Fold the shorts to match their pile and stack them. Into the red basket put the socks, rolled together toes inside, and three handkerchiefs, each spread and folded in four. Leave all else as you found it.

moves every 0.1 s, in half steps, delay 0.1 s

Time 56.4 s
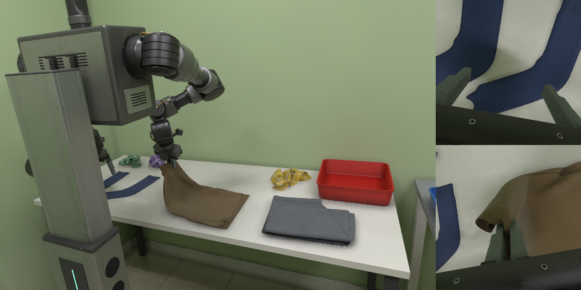C517 R442619560503589545590517461007e491532554 L348634594511597523592500460110e326594516

R584476463505500509500
R581484463503500510500
R573488465505500509500
R549490480505500506500
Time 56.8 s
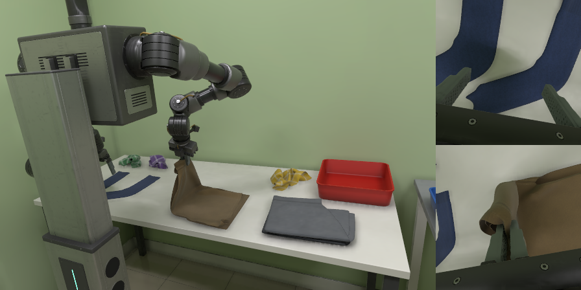C517 R461615552497588547589524461007e527533529 L348634594511597523592500460110e326594516

R521492490
hold
hold
hold
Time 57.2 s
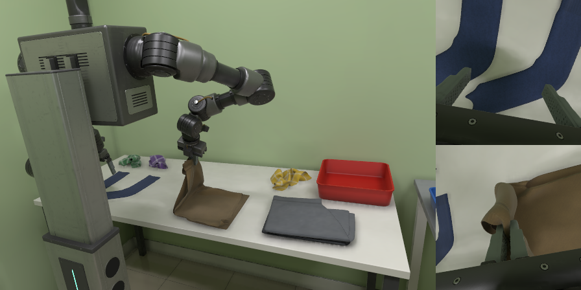C517 R465613549495587549588527462007e533535520 L348633593510597523592500460110e326594516

hold
hold
R503500497
hold
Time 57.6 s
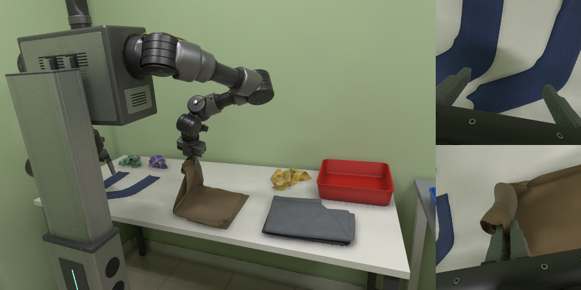C517 R465613550495587549588527462007e534535519 L348634593510597523592500460110e326594516

hold
hold
hold
hold
